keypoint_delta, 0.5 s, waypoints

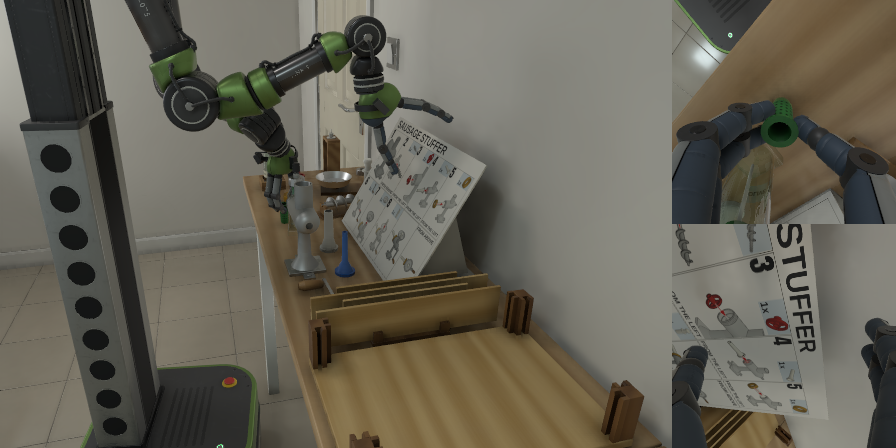R 165 280 1070, 72 69 6, 69 -72 6, 126, tips 0 -75 146, 12 74 147, -12 74 147. L -136 497 1282, 0 100 0, 58 0 82, 15, tips 0 15 147, 12 -16 147, -12 -17 147. Base. Camera 545, 0 40 92, 100 1 0

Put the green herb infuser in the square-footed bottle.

R500500500i500500500m500500500 L500483501492500488509500512t500490496i500505498m500507498 B500500500
